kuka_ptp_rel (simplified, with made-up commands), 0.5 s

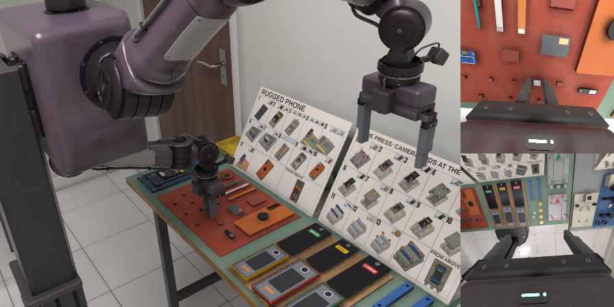R joints -11 133 3 102 -68 38 116, 426 -447 453, 0 0 -100, 0 -100 0, 110. L joints -9 2 -17 92 6 -83 13, 386 129 24, 0 0 -100, 2 -100 0, 24. Torso joints 855. Base. Camera -194 -896 838, 48 74 -47, 82 -57 -6

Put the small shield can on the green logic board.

L: PTP_REL {A1 0.00, A2 0.08, A3 -0.18, A4 0.68, A5 0.09, A6 -0.88, A7 0.08}
L: GRIP(7.7)
